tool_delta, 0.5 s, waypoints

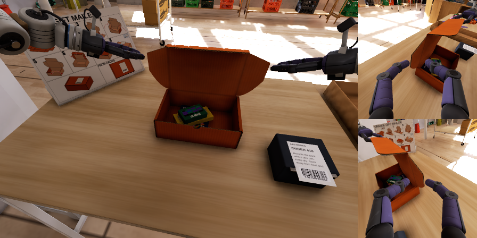R 278 227 442, -69 40 61, 70 16 69, 34, tips 0 -26 146, 0 25 147. L -127 226 516, 86 40 33, 42 -16 -89, 34, tips 0 25 146, 0 -25 147. Base. Head 9 44. Camera 446, 0 70 72, 100 0 0

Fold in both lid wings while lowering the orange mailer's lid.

R490518545501491480499t500499500i500500500 L490481545498491521501t500501500i500499500 B500500500
